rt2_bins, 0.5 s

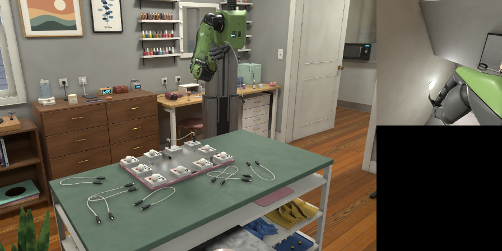R 683 -326 1352, 59 65 48, 56 -76 34, 0, tips 15 37 124, 16 58 125, 7 45 63, -10 43 56. Base. Camera 1980 -947 1415, -91 29 -29, 31 95 -2

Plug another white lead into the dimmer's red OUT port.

0 132 139 131 131 126 130 255 128 128 128 128 128 128 128 128 128 128 128 128 128 128 128
